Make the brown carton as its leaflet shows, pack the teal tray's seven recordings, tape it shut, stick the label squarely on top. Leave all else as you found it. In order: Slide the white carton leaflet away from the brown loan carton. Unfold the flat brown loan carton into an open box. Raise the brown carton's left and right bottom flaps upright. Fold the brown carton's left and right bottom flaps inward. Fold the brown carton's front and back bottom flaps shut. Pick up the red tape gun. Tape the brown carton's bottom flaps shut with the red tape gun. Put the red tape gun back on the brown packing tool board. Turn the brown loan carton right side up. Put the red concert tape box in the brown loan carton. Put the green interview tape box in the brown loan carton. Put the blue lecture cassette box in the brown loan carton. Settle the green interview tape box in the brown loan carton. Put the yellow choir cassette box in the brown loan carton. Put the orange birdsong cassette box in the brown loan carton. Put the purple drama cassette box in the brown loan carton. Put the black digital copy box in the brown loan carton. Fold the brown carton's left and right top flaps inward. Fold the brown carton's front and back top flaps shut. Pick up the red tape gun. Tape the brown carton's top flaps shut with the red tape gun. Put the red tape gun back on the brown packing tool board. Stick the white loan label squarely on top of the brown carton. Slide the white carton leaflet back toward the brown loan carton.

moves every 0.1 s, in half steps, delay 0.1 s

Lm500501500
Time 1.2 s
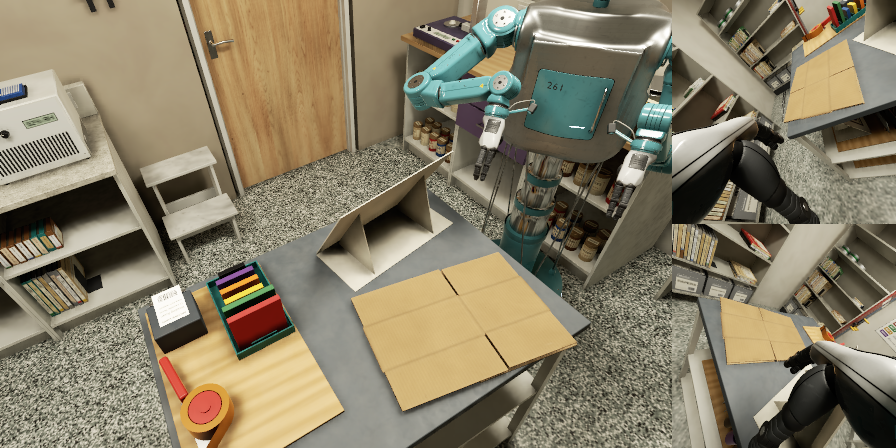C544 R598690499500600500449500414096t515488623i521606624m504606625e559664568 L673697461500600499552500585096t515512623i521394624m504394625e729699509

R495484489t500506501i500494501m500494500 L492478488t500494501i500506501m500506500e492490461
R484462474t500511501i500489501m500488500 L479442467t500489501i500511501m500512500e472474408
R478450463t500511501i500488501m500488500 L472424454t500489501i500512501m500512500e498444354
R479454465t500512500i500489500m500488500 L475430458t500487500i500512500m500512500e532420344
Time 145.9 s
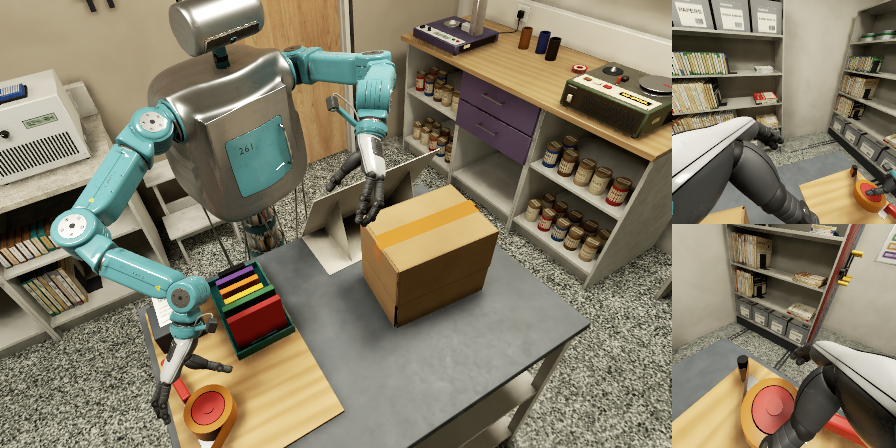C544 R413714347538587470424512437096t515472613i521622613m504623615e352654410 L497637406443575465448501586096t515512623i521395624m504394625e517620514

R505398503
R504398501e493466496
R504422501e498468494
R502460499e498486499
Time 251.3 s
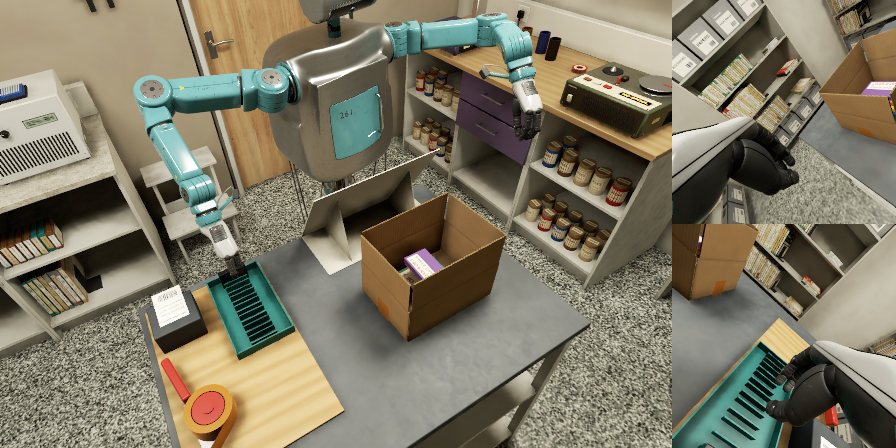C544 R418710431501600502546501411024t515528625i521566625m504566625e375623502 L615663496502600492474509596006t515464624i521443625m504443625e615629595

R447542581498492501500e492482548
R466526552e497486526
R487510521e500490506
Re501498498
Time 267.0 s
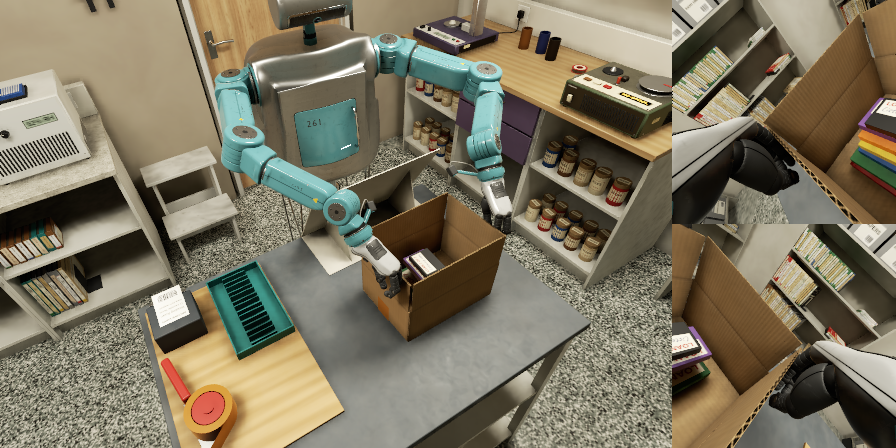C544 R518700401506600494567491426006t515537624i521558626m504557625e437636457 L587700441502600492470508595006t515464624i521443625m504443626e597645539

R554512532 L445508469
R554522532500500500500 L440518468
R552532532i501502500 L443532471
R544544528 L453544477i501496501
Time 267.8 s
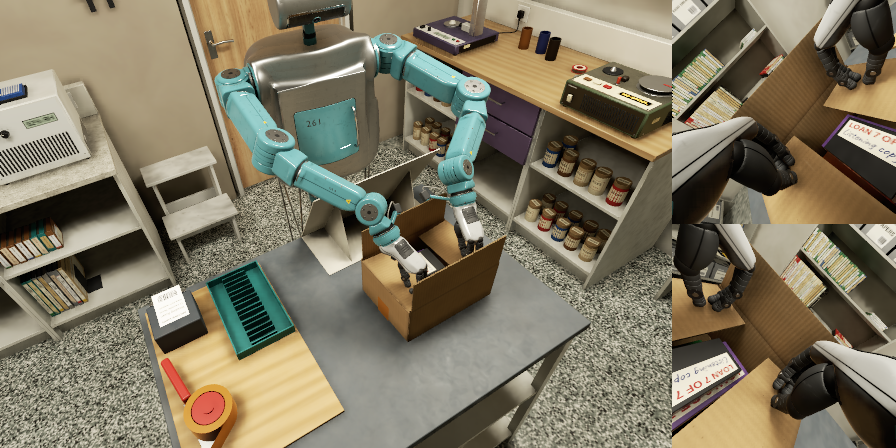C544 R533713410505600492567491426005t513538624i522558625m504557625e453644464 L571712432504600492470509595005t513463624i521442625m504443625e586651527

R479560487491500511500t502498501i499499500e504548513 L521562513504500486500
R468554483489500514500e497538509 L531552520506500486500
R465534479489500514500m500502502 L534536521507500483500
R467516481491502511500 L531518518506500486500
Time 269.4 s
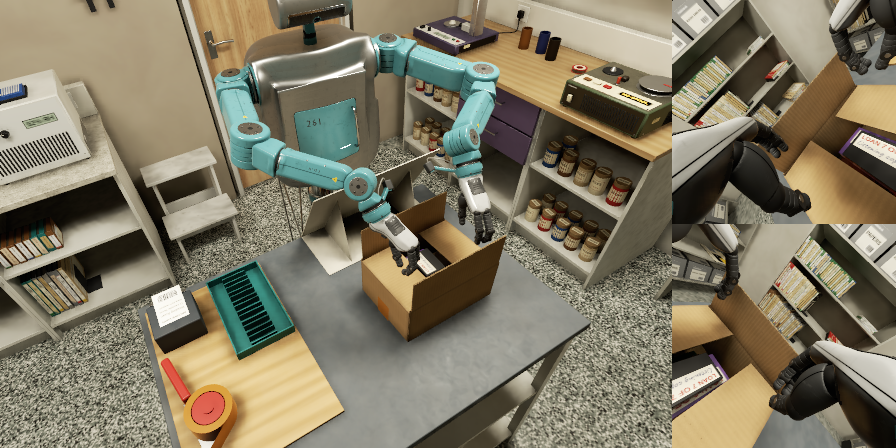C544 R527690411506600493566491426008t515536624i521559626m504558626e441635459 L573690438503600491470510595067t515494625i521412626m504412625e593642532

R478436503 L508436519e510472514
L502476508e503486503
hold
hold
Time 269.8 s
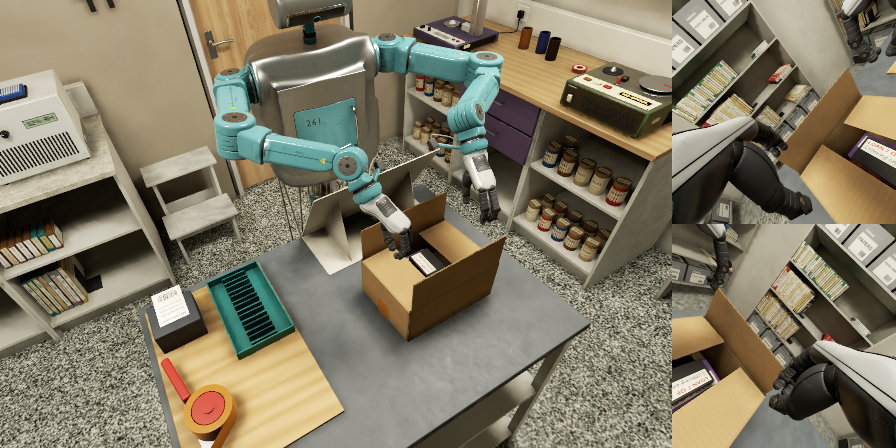C544 R523679412506600494567491426008t515536624i521559626m504558626e435627457 L575679441503600491470509595070t515496625i521411625m504411625e596636536

hold
hold
R498496536512498492500 L494502479495512504500t500498500i500502500m500502500
R498494570525498486500e460498493 L487506456488526508500t500495500i500503500
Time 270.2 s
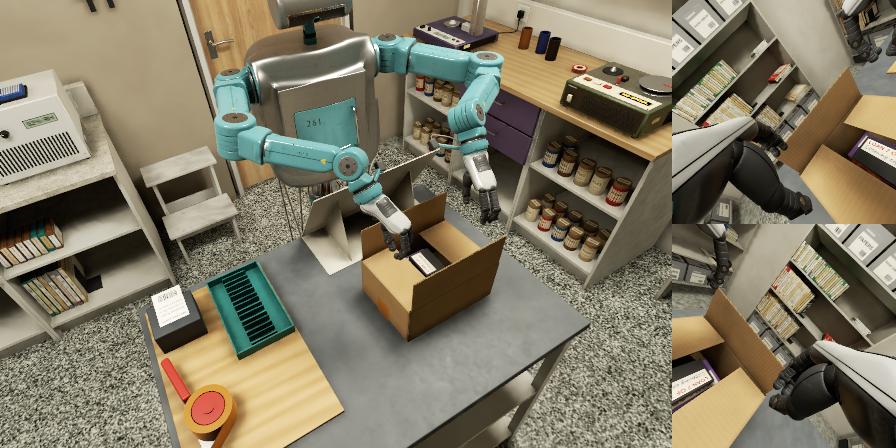C544 R523679412506600494567491426008t515536624i521559626m504558626e435627457 L575679441503600491470509595070t515496625i521411625m504411625e596636536

R494492585533496484500e454498493 L481508445484532509500t500498500i500502500
R495492587535496483500e457504494 L481506445484532509500t500494500i500504500m500502500
R495492587534496481500e455510495 L483506444484530509500t500501500i499500500m500501500
R495494587534496481500 L481506445482532510500i500499500
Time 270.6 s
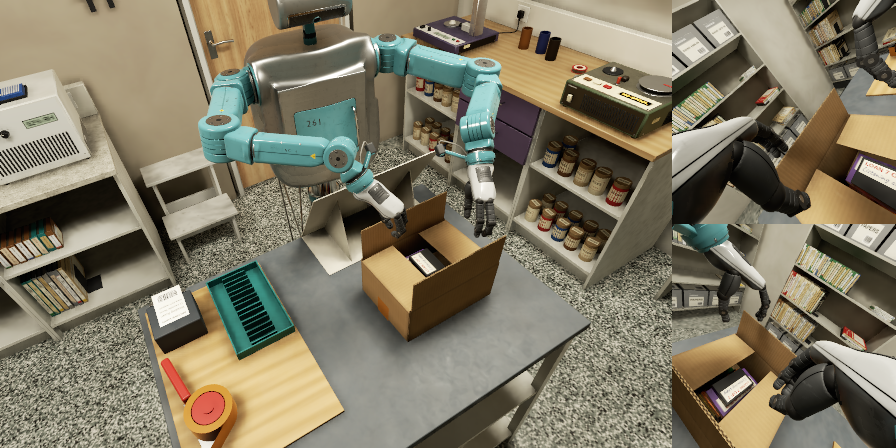C544 R523678430518597516568500427008t515536624i521559626m504558626e427627456 L571681430493598482491518598062t515491625i521414625m504413625e593639533

R495492587535496483500 L481508445482532510500
R497494587535496483500 L483510444484530509500
R503510585533494484500 L484524448486528508500
R509528579529496485500e487534500 L487544456487526506500
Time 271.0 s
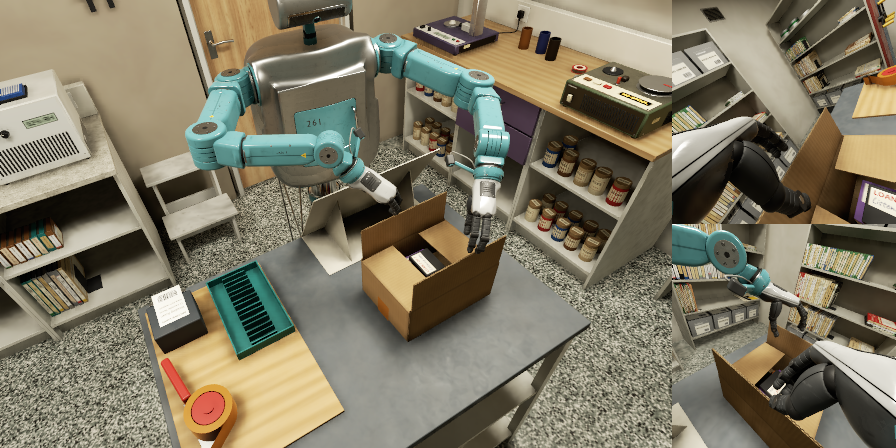C544 R523676449529587539570508429008t515536624i521559626m504558626e419631455 L567682418481595474511529595065t515493625i521413625m504413625e587644526

R520558561518498490500e506538500 L492572473490516503500
R532574536e528540502 L496586493
R537548504504498499500 L494558514
R536510474 L485516527
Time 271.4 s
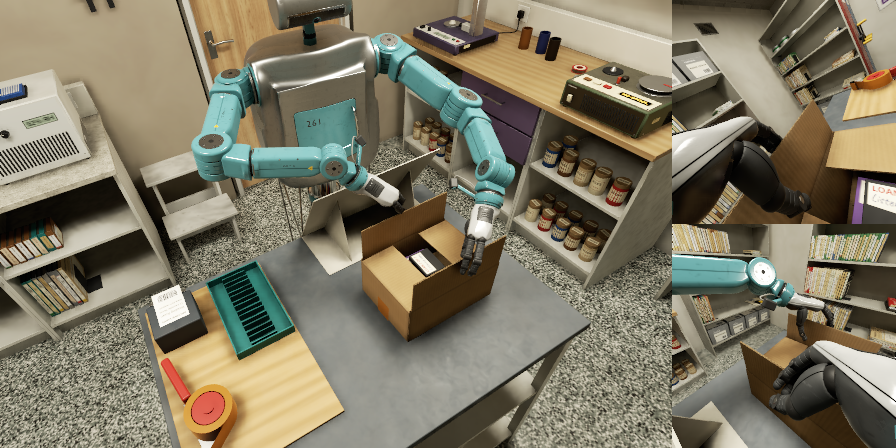C544 R528687460533581548572511432007t515536624i521559626m504558625e420639455 L565697414476593471519534592065t515493625i521413625m504413625e579654520

R533502457500500500500 L480496537
R533514450 L477498540
R531528451m500505501 L477504540504502501500
R528538454 L476506539510502499500i501504500
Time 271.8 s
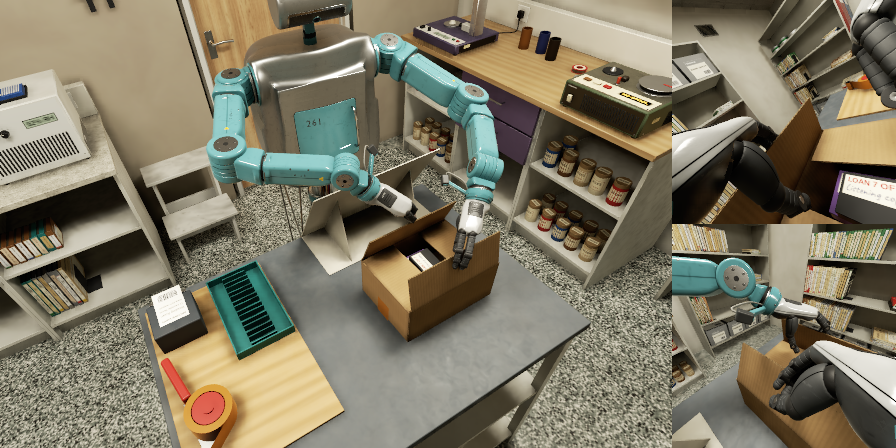C544 R534689452533581549572511432006t515536624i521559626m504554624e427642456 L561697421477593471518534592067t515493625i520408625m504413625e585655527

R521550466m500507502 L476508537513504496500i502508500e516482512
R514556477m500507502 L478512532515506495500i502510501
R503558491m500507502 L481516529516506497500i502511501
R497556503m500507502 L483520526516504497500i502512501
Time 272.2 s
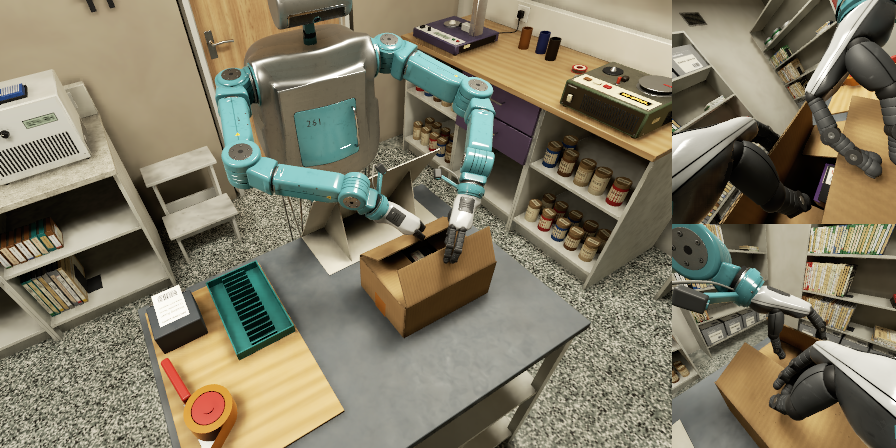C544 R538698445534581549572511432007t515536624i521559626m504557624e434648458 L557698427479595479520526595068t515494625i520407625m504413625e589652530

R491546513m500505502e494516502 L484526524515504495500i502512501
R490534516m500503502 L486530523517504495500i502512500
R493526511 L485536521519506494500i501511500
R497520505 L488536516519506494500i501510500
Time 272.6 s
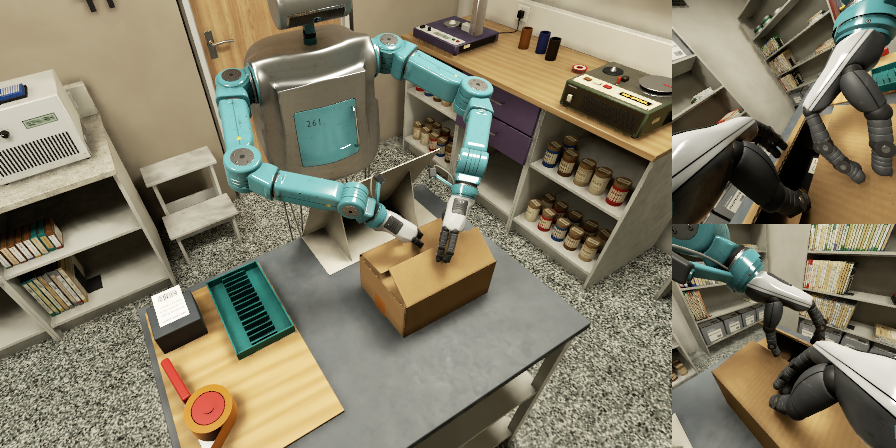C544 R537705447534581548572510432009t515536624i521559626m505561625e434652459 L555702432481597488522516596066t515493625i522411625m504413625e589652529

Rm499501502 L491538513518504497500i501510500
L495536510516504497500i500509500
R497510505m499500502 L496528507511504497500m501500500
L497518505508502498500i499498501m501501501
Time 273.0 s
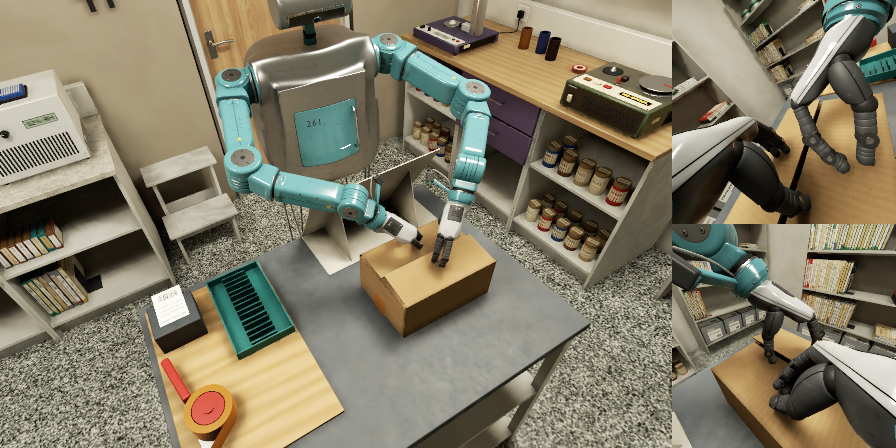C544 R537707447534581548572510432009t515536624i521559626m504561626e434653459 L554708434482598498525506597061t515493625i522421625m503412625e586653527

Rm499499500 Li499493500
L499510502i499492500
Rm500498499 Lm501502501
hold
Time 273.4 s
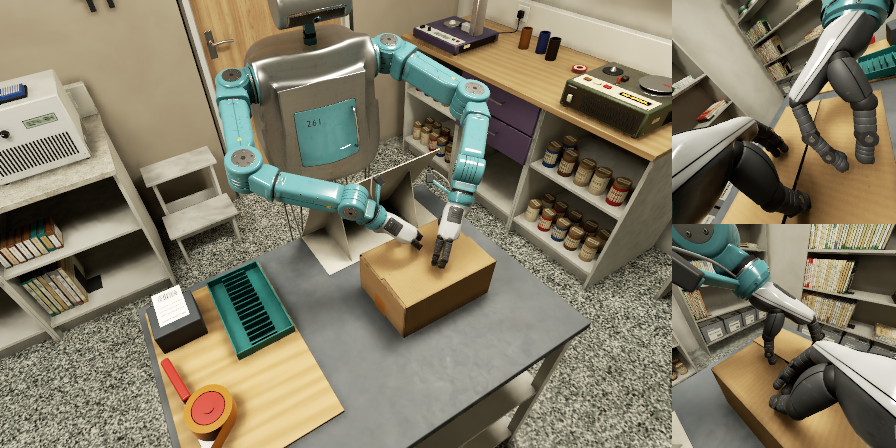C544 R537707447534581548572510432009t515536624i521559626m504560626e434653459 L554708434483599499525505597064t515493625i521415625m504411625e586653526

R498506501 Lt499501500
Rm500499500 Lm501502501
Lm501503501
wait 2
R498458501 L499486502
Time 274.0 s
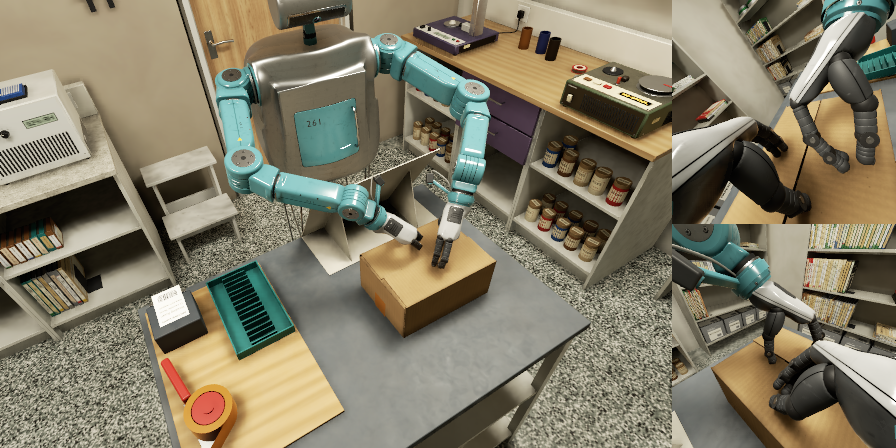C544 R537707447534581548572511432008t515536624i521559626m504558625e434653459 L554708434483599499525505597066t515494625i521413625m504412625e586653526

R498412501t500497500i500502500m500503500 L499460502t499501499
R495384497502502499500t500491500i500508499m500508499e483434486 L499444502e508466500
R488394493504506499500t500486500i500513500m500513500 L501442502
R470420476511514497500t500483500i500517500m500516500 L502438501t499499500
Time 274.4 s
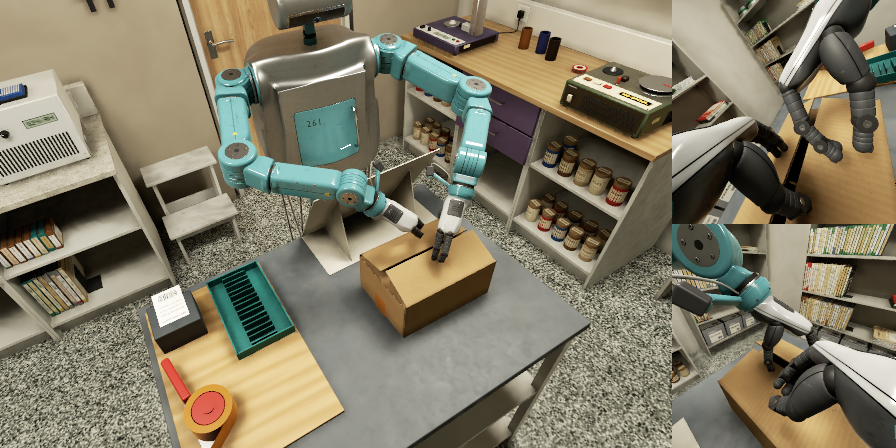C544 R537693447534581549572511431014t515533624i521561625m504561625e432645457 L553701434483599500525504597067t515495624i521413625m505413626e587649526

R449452461521524494500t500482500i500517500m500518500 L500438500m500499499
R436474453525528492500t500482500i500517500m500518500 L499436498
R431482452525530492500t500482500i500517500m500518500 L498438499t500501501i500498500m499497500
R425488452524532495500t500482500i500518500m500517500e427496501 L496438499500498500500t500507501i500493500m499492500
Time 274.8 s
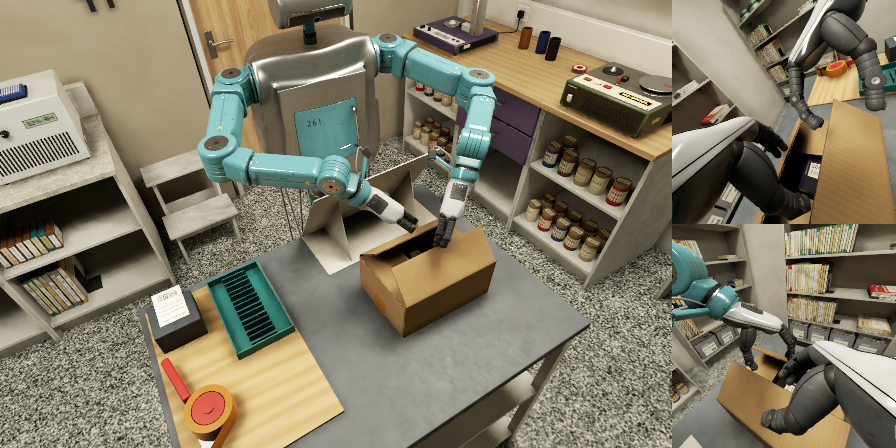C544 R528680440544573552562517423057t515511624i521583625m504583625e421641456 L553689434483599500525504597066t515495624i521412625m505414625e588643526

R418492450522532496500t501483499i500514500m500517500e422492505 L489440497501496502500t501512500i500487500m500487500
R412494449520532496500t501483496i500516496m500517497 L475448493500492506500t501515499i500485499m500483500
R406498451520534498500t500483493i500516492m500517493 L462456491500488508500e493472492
R401502455518534499500t498486492i500515491m500514492 L455462489498484509500
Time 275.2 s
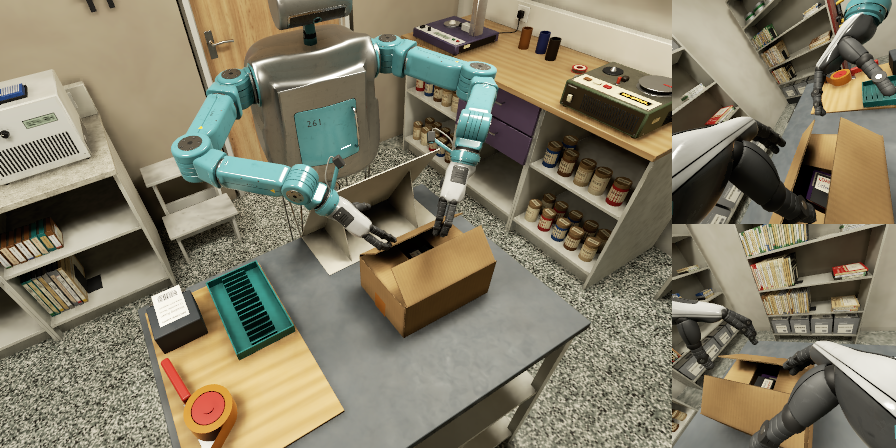C544 R512678430559563550543528414096t515489623i521604625m504605625e405640457 L551677434481598500522504597092t515507624i521399625m504400626e588638525

R395504459515534500500t497491495 L452466487499482511500i500499500
R394506459513534502500t500496497 L450470488499482511500
R392508462512532505500e428490532 L450470486499482511500
R392510468512530505500e431490535 L450470486499482511500
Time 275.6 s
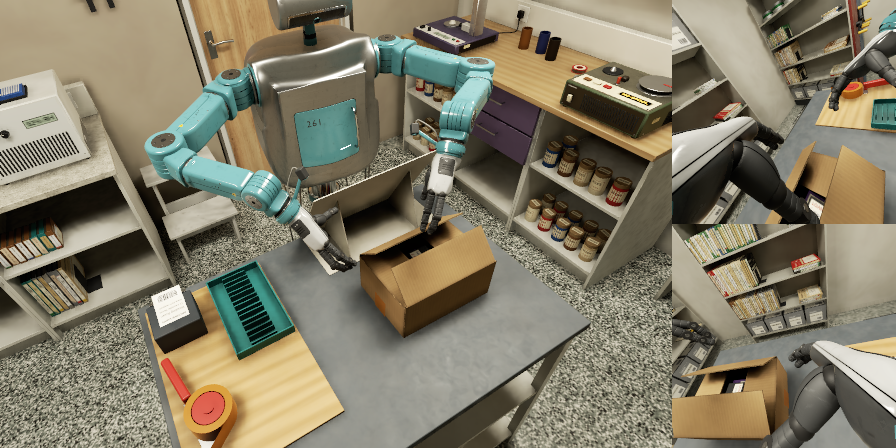C544 R491678421571558541521538410096t513475616i521618616m504619617e389640462 L541669431475597497510506599096t515512623i521395625m504394626e585633522

R391510472510530505500e436488536 L448470488499482511500
R391514477508528506500 L450470488499482511500
R391510479504528507500 L450470486499482511500
R390512481505528509500 L448470487499484511500
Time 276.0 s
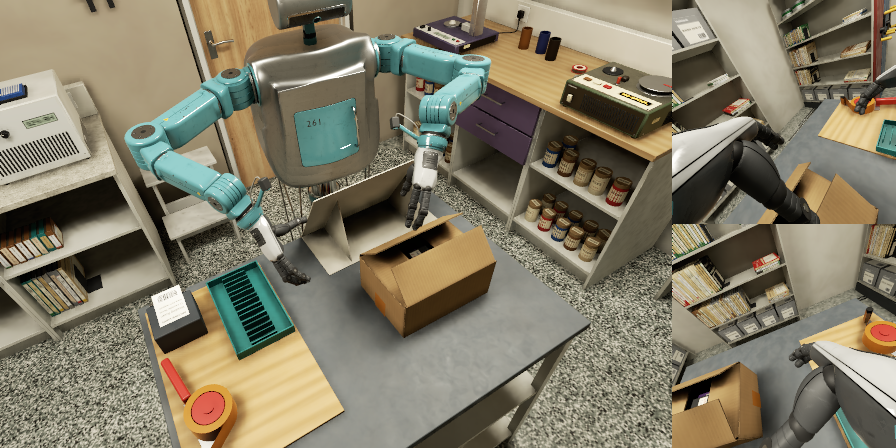C544 R471680415576557530503544410096t515475616i521619616m504619617e375638470 L531664429469595493498507600096t516512623i521396625m504394626e581630519

R388512484505526511500 L448468488499484511500
R390512487503526511500 L450470488500482513500
R390510489500526513500 L450470488499482511500
R388508490500524513500 L450470488499482511500
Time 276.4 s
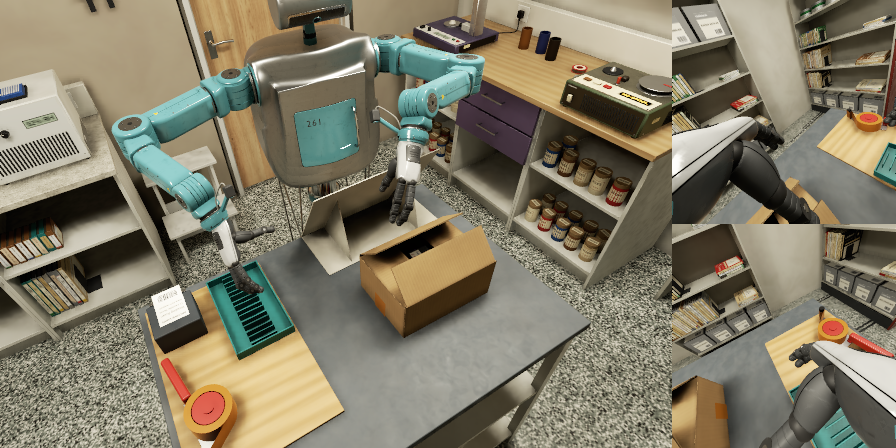C544 R445683411577562515480547414096t515475616i521619616m504619617e364637479 L519656426462591488483506598096t516512623i521396625m504394626e575627515

R389506492498524515500 L448468488499482511500
R389506494497524518500 L448470487499482511500
R392504495498522520500 L450470486499482511500e461480481
R390502496496522522500 L450470488497482511500e461476482
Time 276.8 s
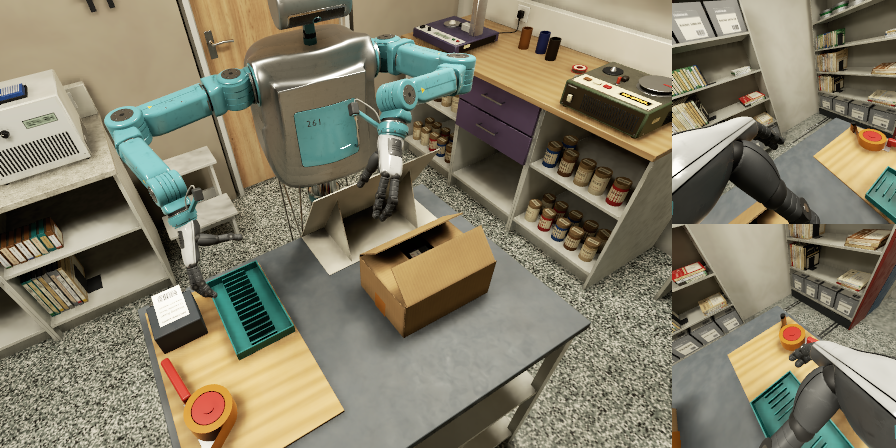C544 R422685409572570501460542419096t515475616i521619616m504619617e356636489 L508650423457588482470505595096t516512623i521396625m504394626e568624510

R391500493492520523500 L450470488499482511500
R402498492488518529500 L448470488499482511500
R413498489487516533500 L448472488499482511500
R437498486486512536500 L448470488499482511500
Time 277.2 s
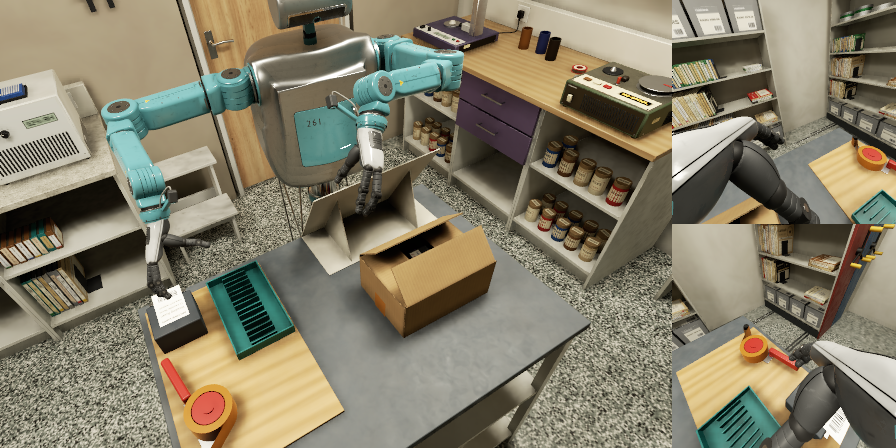C544 R399685407558581488442530424096t515475616i521619616m504619617e351634497 L498643420452584476458502591096t516512623i521396625m504394626e559619507

R460498485485506534500 L452470487499484511500
R484498488490502522500 L469482493498490507500
R496500495 L489494497499496502500
hold
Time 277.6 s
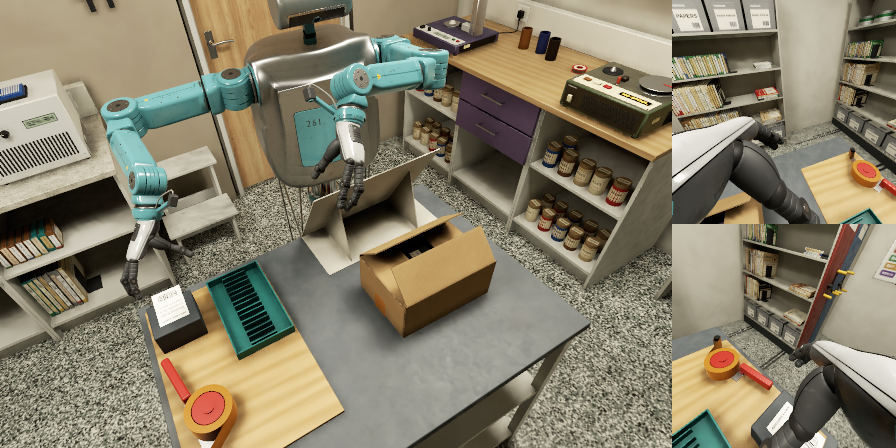C544 R389685404538589477434510426096t515475616i521619616m504619617e351634498 L488638418450581470448500586096t516512623i521396625m504394626e550617504

hold
hold
hold
R500500500
B500494506
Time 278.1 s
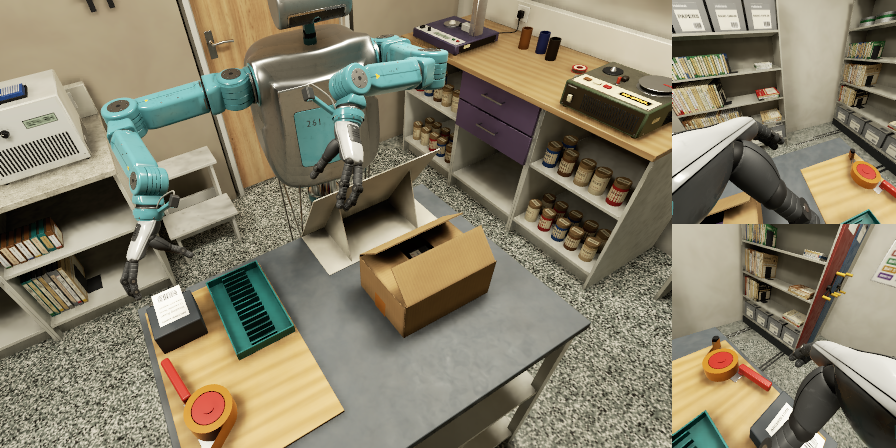C544 R389685404538590477434509426096t515475616i521619616m504619617e351634498 L488638418450581470448500585096t516512623i521396625m504394626e550617504

B499483515
B498470525
B498458534
B499449542
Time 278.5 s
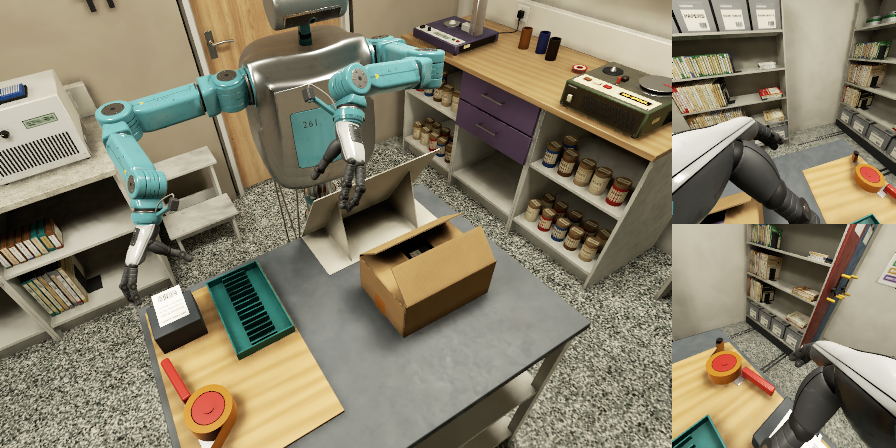C544 R390685399539590479437509423096t515475616i521619616m504619617e348634491 L489638417451581467444500583096t516512623i521396625m504394626e546617505

B499442549
B499438553
B499436554
B499437553
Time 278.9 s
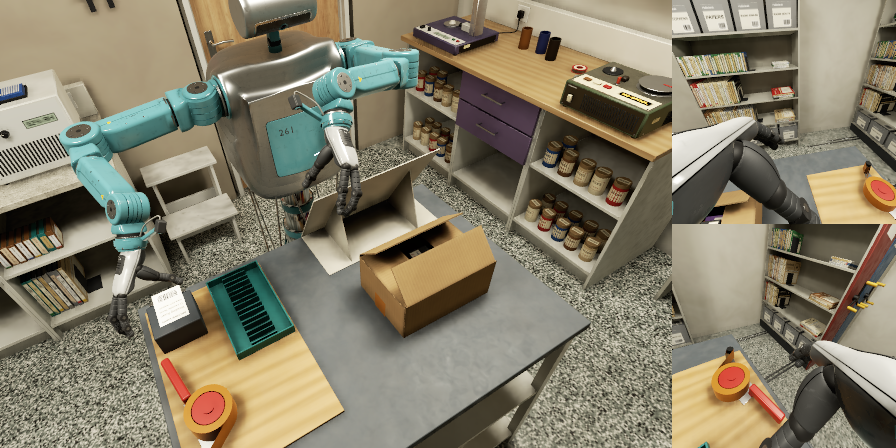C544 R390685382541590484447509416096t515475616i521619616m504619617e336634464 L486638412455581462435500576096t516512623i521396625m504394626e531617507

B499441550
B499447546
R502498501498500501500 B499454539
B499464531
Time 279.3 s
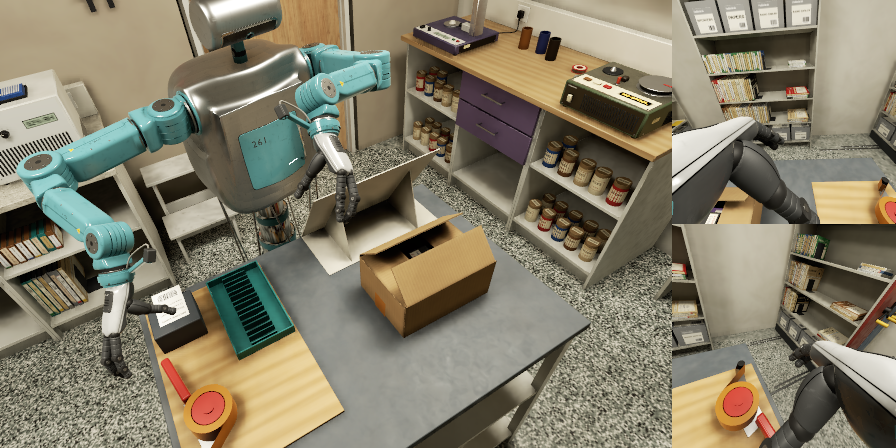C544 R395685359543590491462509408096t515475616i521619616m504619617e329634435 L484638405463581455423500563096t516512623i521396625m504394626e514617507

B499475521
B499488511
hold
R503498503
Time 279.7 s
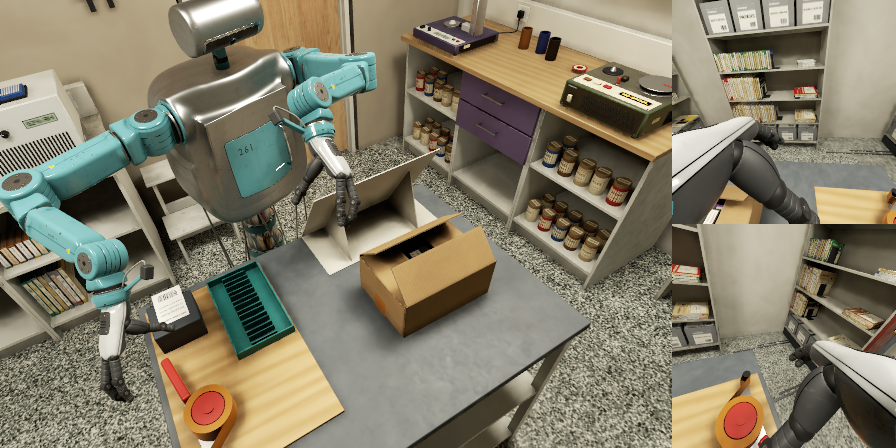C544 R398685350544590494469509405096t515475616i521619616m504619617e327634421 L484638402466581452418500558096t516512623i521396625m504394626e507617506

hold
hold
hold
hold
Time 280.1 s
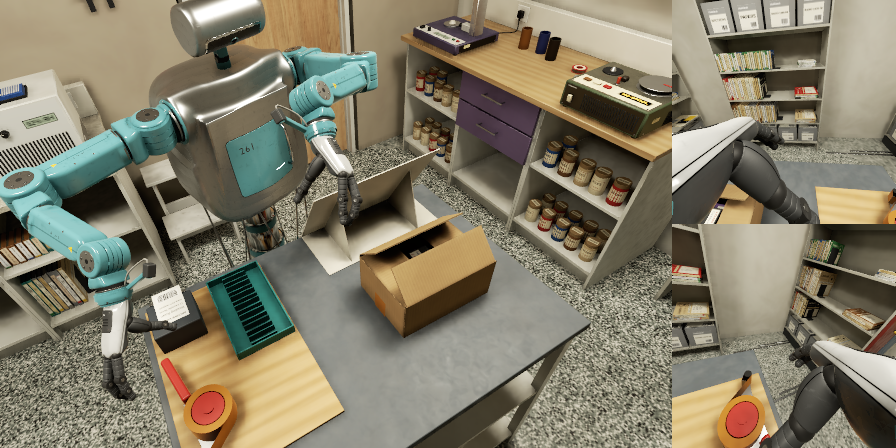C544 R399685351544590493469508405096t515475616i521619616m504619617e327634422 L485638403466581452418500558096t516512623i521396625m504394626e507617507

hold
R510538497
R517576493
R522594489
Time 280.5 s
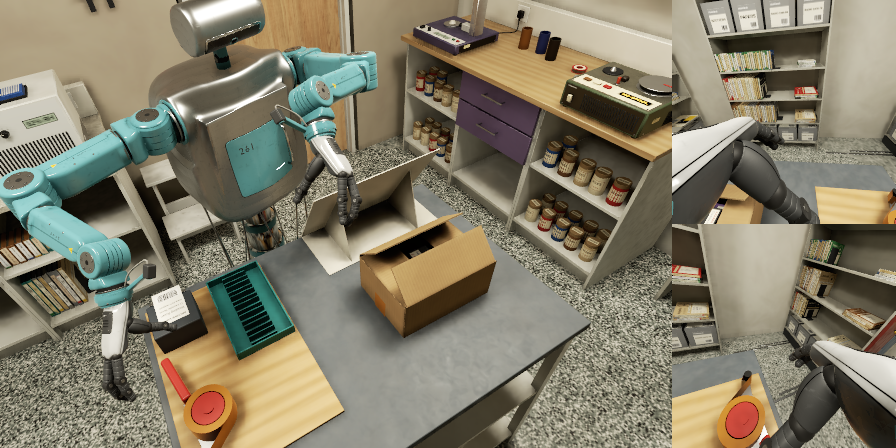C544 R400687350544590493469508405096t515475616i521619616m504619617e328635421 L485638403466581452418500558096t516512623i521396625m504394626e507617506

R522592491500502500500
R520592492
R519586492
R513556494
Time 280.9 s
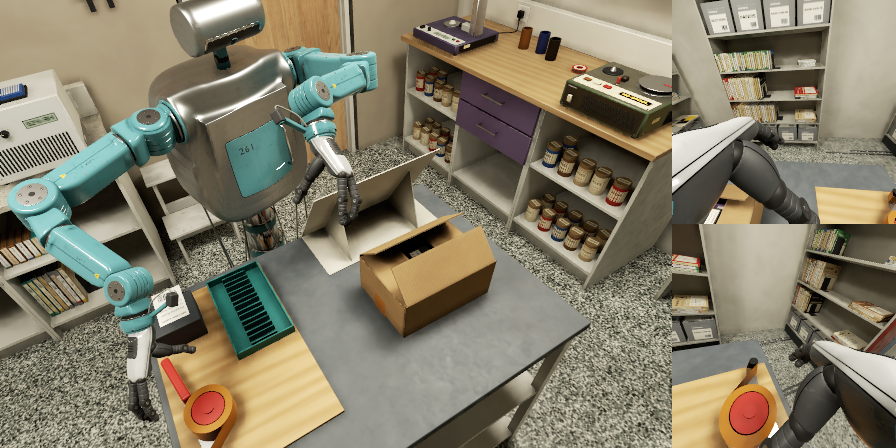C544 R404707348544590494468509406096t515475616i521619616m504619617e335639416 L485638403466581452418500558096t516512623i521396625m504394626e507617506

R506522498
hold
hold
hold
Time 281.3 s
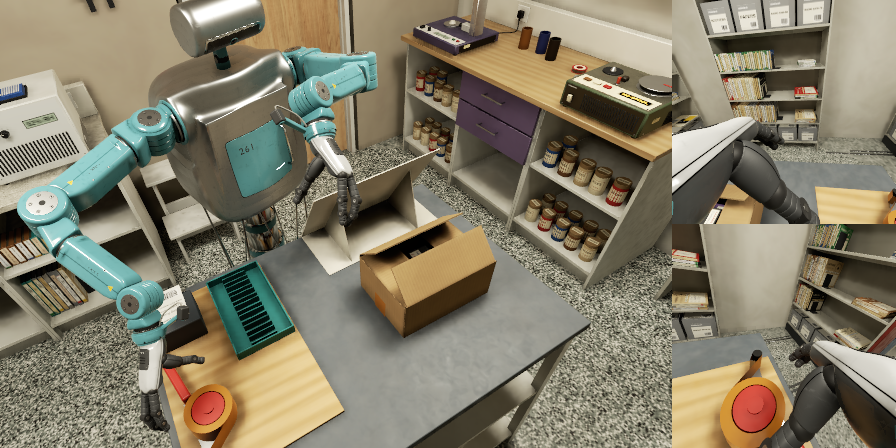C544 R406714348544590493468509406096t515475616i521619616m504619617e338641414 L485638403466581452418500558096t516512623i521396625m504394626e507617506

R518536499
R537572497500502500500
R541580496
R530566495e547528484
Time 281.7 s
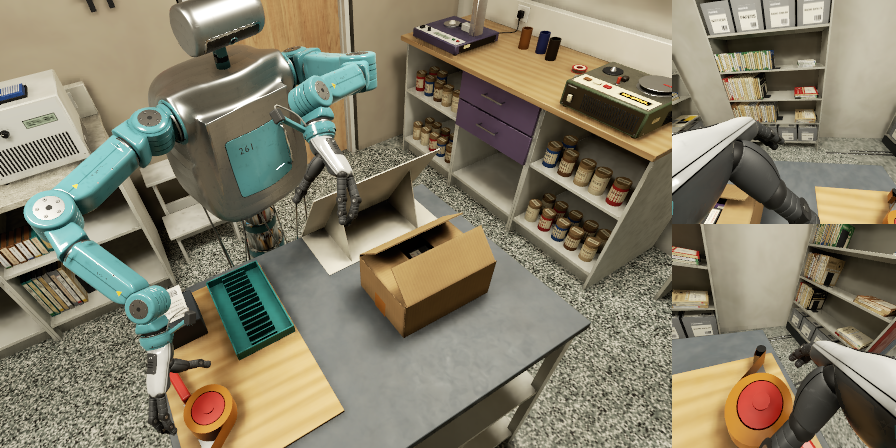C544 R409721347544590493468509406096t515475616i521619616m504619617e343645412 L485638403466581452418500558096t516512623i521396625m504394626e507617506

R522556497
R518548499
R511532501
hold
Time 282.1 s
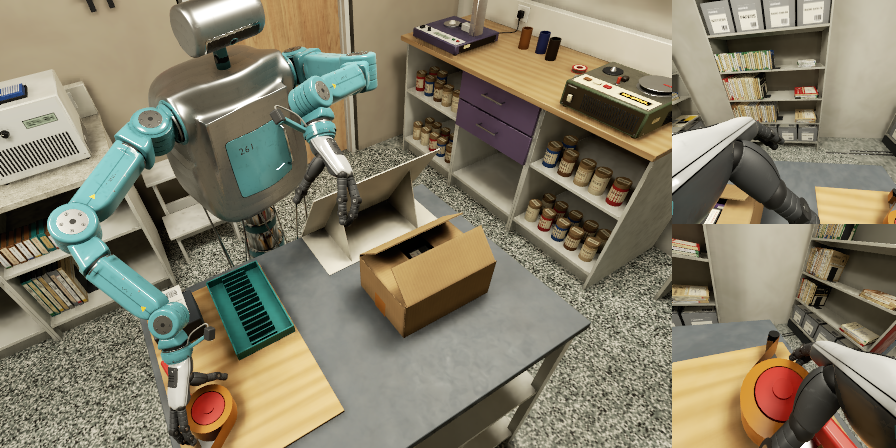C544 R415734347544590493467509406096t515475616i521619616m504619617e351651410 L485638403466581452418500558096t516512623i521396625m504394626e507617506

hold
Rt501502501i500499501m500498502
Rt501505503i500496503m500496503
Rm500495503
